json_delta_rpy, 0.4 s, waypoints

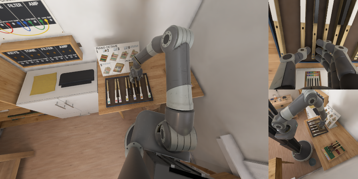R 533 294 41, -2 5 -100, -40 92 5, 16, tips 0 -21 176, 30 18 178, 0 19 178, -30 19 178. Base. Camera 0 172 918, 42 11 -90, 25 -97 0

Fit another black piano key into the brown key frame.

{"arm": {"position": {"x": -0.8, "y": 2.0, "z": -8.5}, "grip": 0.10, "thumb": {"thumb_x": 0.0, "thumb_y": 0.4, "thumb_z": 0.1}, "index": {"index_x": 0.0, "index_y": 0.1, "index_z": 0.0}, "middle": {"middle_x": 0.0, "middle_y": 0.1, "middle_z": 0.0}, "ring": {"ring_x": 0.0, "ring_y": 0.1, "ring_z": -0.1}}, "base": {"forward": 0.4, "left": 0.0, "turn_left": 0.0}}
